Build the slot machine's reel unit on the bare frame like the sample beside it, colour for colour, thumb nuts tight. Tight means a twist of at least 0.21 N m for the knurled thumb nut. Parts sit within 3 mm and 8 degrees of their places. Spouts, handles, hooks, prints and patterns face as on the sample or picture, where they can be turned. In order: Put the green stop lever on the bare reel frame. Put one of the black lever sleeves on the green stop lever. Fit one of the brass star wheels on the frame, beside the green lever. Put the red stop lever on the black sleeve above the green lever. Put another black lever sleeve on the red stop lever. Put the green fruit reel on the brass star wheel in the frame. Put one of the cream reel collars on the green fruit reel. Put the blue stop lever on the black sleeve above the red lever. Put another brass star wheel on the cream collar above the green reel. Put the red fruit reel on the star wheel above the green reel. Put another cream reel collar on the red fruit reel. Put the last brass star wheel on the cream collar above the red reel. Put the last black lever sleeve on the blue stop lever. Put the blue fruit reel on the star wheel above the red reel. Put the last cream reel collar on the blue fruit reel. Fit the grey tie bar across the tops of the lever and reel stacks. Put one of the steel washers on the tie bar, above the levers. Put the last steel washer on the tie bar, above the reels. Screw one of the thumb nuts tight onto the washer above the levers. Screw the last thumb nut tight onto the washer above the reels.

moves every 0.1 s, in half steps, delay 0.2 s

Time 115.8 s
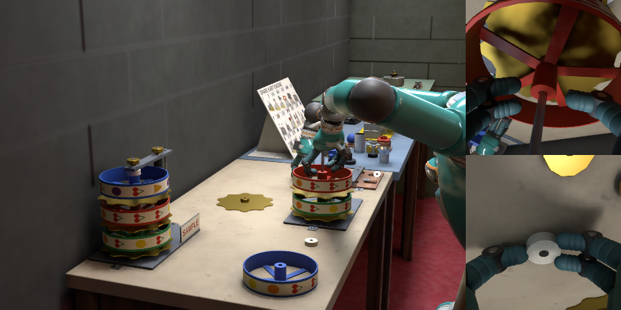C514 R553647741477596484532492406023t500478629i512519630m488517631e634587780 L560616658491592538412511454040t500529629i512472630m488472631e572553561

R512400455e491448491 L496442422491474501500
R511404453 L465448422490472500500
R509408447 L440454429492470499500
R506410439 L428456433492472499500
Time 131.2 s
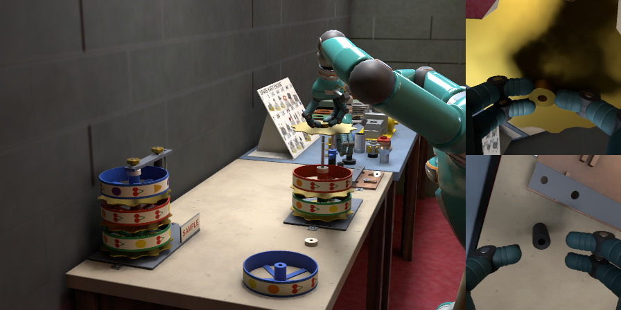C514 R594635771501600492510492401040t500471630i512528631m488528631e666573790 L559587659496596529411510456017t500519629i512483629m488485631e572545569

L500508500
L500508500
L500508500499502498500
L500508500
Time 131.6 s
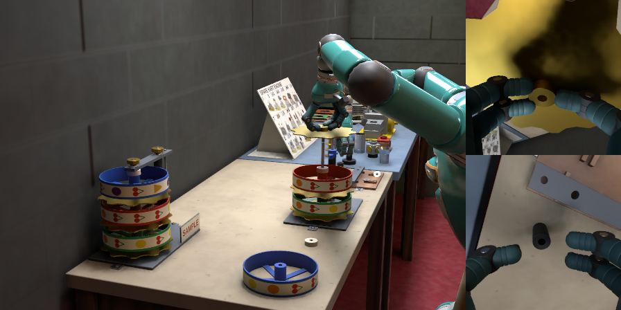C514 R594635771501600492510492401040t500471630i512528631m488528631e666573790 L559590659496596528410509457017t500519629i512483629m488485631e571546569

L500508500
L502508499
L502508499
L500506500
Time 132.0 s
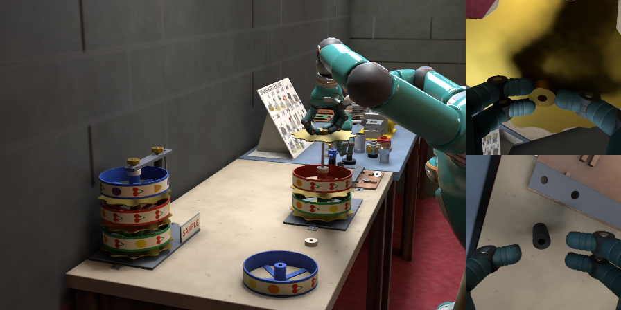C514 R594635771501600492510492401040t500471630i512528631m488528631e666573790 L559592659497596528410510458017t500519629i512483629m488485631e571547569

hold
hold
R494516499500502500500t500503500i500498500m500498500 L502524499501500502500
R489530498t500503499i500499500m500498499 L500552497504500502500
